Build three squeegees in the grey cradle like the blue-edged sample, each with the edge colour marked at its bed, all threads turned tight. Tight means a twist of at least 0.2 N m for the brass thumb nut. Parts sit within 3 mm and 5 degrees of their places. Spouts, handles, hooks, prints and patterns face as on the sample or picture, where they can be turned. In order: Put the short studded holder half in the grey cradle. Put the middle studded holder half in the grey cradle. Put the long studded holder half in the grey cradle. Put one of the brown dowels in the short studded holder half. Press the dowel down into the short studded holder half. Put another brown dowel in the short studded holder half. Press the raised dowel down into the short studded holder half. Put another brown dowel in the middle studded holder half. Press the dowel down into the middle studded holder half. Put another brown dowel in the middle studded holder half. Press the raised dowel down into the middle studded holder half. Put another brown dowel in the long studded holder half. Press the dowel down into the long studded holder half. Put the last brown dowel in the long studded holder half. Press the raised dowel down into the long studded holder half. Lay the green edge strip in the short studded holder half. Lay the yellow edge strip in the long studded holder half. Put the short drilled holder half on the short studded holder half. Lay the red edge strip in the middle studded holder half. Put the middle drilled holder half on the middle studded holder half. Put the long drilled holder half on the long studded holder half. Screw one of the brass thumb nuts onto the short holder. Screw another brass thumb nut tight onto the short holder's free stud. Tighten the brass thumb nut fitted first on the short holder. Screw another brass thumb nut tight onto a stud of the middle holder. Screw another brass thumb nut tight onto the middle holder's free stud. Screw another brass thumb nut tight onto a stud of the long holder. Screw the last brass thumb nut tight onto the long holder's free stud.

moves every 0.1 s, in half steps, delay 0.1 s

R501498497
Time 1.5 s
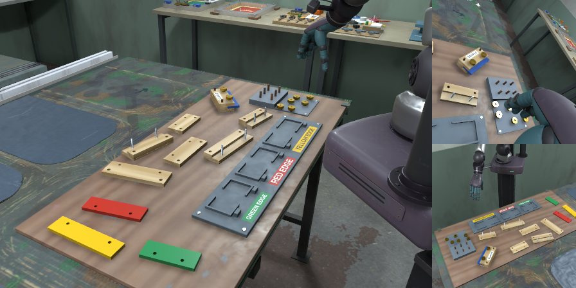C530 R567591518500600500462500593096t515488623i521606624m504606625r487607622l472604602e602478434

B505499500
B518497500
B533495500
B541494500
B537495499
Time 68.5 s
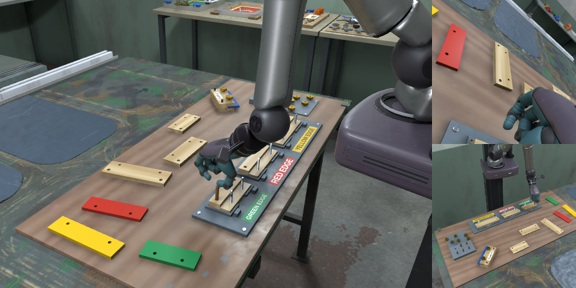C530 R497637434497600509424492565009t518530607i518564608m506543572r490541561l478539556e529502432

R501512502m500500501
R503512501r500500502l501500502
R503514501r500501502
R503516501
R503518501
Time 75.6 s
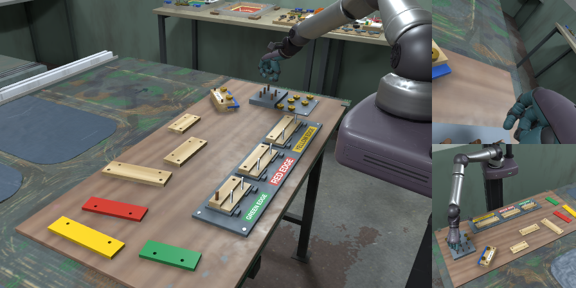C530 R550639604496600505445494583008t518530606i518564608m506543574r490540566l479539559e605543512

R507552517
R502534506
hold
hold
hold
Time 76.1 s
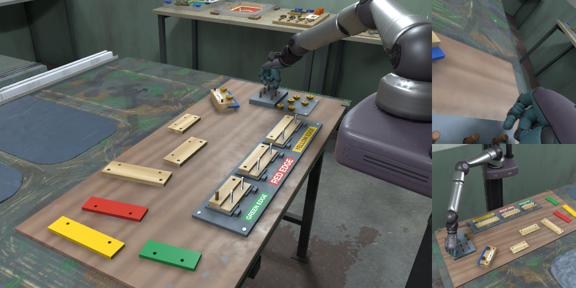C530 R551647608496600505445493584008t518530606i518564608m506543574r490540566l479539559e603555514

hold
hold
hold
R500496496
R498496494
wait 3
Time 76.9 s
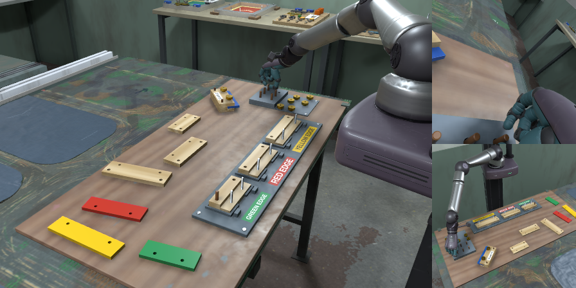C530 R551647608496600506445493584008t518530606i518564608m506543574r490540566l479539559e603555514

R500498496
hold
Rt500504500i500495499
hold
Ri501495500
Rt500502500i501495500
Rt500502500
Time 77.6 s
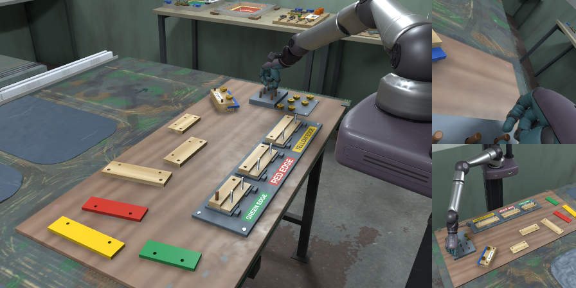C530 R551647608496600506445493584003t518534606i518560608m506543574r490540566l479539559e603554514

Rt500502500i500495500
Rt500503500i500495500
Rt500499499i500499499
Rt500502498i500498498m500500499r500500498l500500499
Rt501504497i501496497m500500497r500500497l500500497
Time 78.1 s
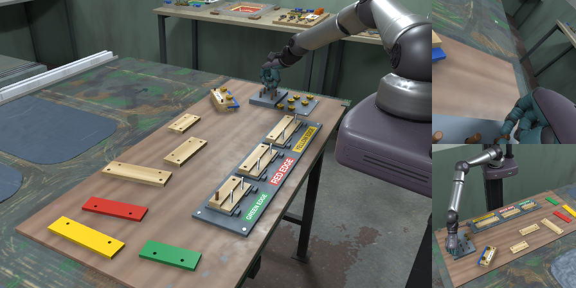C530 R551647608496600506445493584000t518535607i519555608m506543574r490540566l479539559e603554514

R499496498t501505497i501496497
R499480498t501506498i501494498m500500497r500500497
R501458497m500500497r500500497l501501498
R498426490t500505498i501495498m500500497l501501498
R495402478t500503499i501497498m500500497r500500497l501501498
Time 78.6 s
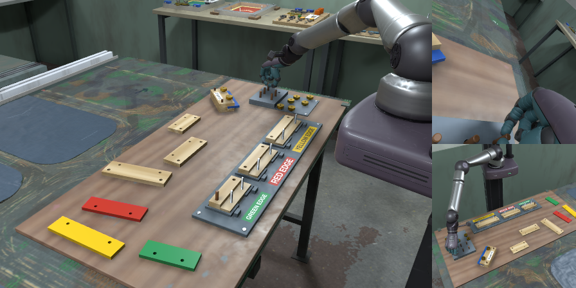C530 R550645608496600506445493583000t518536606i519554608m506543570r490540562l479540556e604553513

R483410444499496498500t500502499i500498499m500500497r500501497l500500498
R474436407499492498500m500501498r500501498
R466468378498488501500r500502499
R464486363498486501500t500503499i501497498
R465494359498482501500
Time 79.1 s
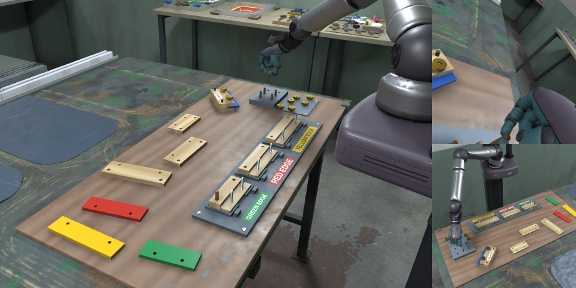C530 R547631596497600506443493582000t518535606i519554608m506544566r490541558l479540553e605532509

R462498358500480500500t500504498i501496497m500500499r500500499l500501499
R461498356500480500500t501505498m500500498r500501498
R461498356500480500500i501495497l500501498
R462498358498480501500t501506497m500501498
R462500358498478501500i501494497
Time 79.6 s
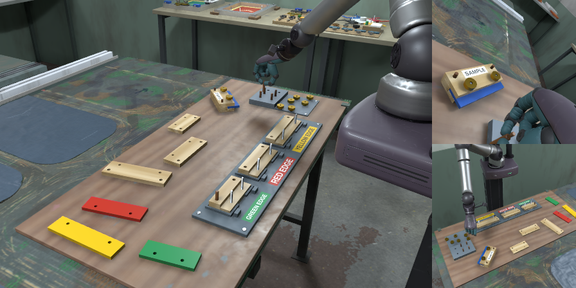C530 R540630568496600505433493574000t518536606i519554608m506544564r490543557l478541552e604516502

R462500358498478501500r499500499
R462498358499478498500
R460498358499480498500
R460498358500480500500
R463500359498480501500
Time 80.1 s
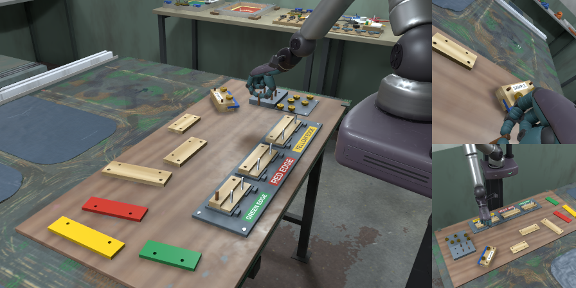C530 R532630540495600504423493563000t518536606i519554608m506545563r490543556l478542551e596506496

R463498359498480501500
R463498359500478500500
R461498360500478500500
R463500359500478500500
R463500359500480500500
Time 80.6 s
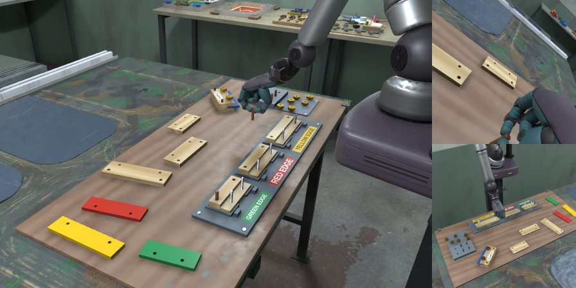C530 R525630512494600504414493551000t518536606i519554608m506545563r490543556l478542551e584499489

R463500359500480500500
R463498359500480500500
R463498359497480499500
R463500359497480499500
R463500359498482501500
